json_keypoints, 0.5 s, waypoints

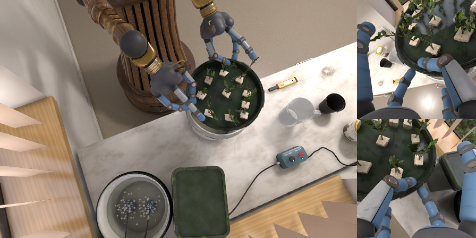R 598 -38 1086, 64 42 -64, 30 -91 -28, 11, tips 0 -15 179, 115 0 177, -1 16 178, -115 0 177. L 494 178 1085, 82 19 -55, 31 -94 13, 16, tips 0 17 177, 116 0 176, -2 -18 178, -115 0 177. Camera 840 -194 1902, -24 12 -96, 38 92 2
{"right": {"points": [521.3, -88.2, 1163.0, 593.7, -24.2, 1090.2, 603.1, -52.4, 1081.4], "thumb": [0.0, -14.6, 178.8], "index": [115.4, 0.0, 177.3], "middle": [-0.6, 16.0, 178.0], "ring": [-115.5, 0.0, 177.3]}, "left": {"points": [396.6, 155.0, 1150.6, 500.0, 161.0, 1087.4, 488.8, 195.0, 1082.7], "thumb": [0.0, 17.2, 177.3], "index": [116.1, 0.0, 176.4], "middle": [-2.2, -18.4, 177.7], "ring": [-115.5, 0.0, 177.2]}}

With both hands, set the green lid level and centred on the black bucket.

{"right": {"points": [586.5, -234.5, 1185.1, 666.1, -182.0, 1111.4, 670.5, -200.8, 1105.5], "thumb": [0.0, 5.4, 166.2], "index": [115.8, 0.0, 177.1], "middle": [0.9, -11.2, 159.8], "ring": [-115.9, 0.0, 177.1]}, "left": {"points": [486.3, 19.6, 1174.7, 588.7, 21.5, 1111.3, 584.5, 42.2, 1108.7], "thumb": [0.0, 0.4, 167.1], "index": [115.7, 0.0, 176.6], "middle": [1.2, 8.2, 160.1], "ring": [-115.7, 0.0, 176.6]}}
